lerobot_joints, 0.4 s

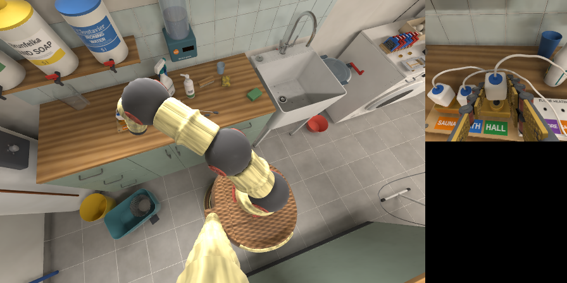R joints -49 45 22 86 -127 37 -25, 655 513 141, 81 20 -56, 24 -97 -1, 37. Torso joints 413. Camera 33 187 977, 35 -8 -93, -20 -98 1
{"j1.pos": -48.8, "j2.pos": 44.9, "j3.pos": 22.2, "j4.pos": 86.4, "j5.pos": -127.4, "j6.pos": 36.9, "j7.pos": -24.6, "grip.pos": 28, "t1.pos": 412.6}

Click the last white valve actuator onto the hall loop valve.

{"j1.pos": -48.8, "j2.pos": 49.0, "j3.pos": 24.0, "j4.pos": 83.0, "j5.pos": -130.6, "j6.pos": 38.9, "j7.pos": -20.8, "grip.pos": 0, "t1.pos": 412.5}
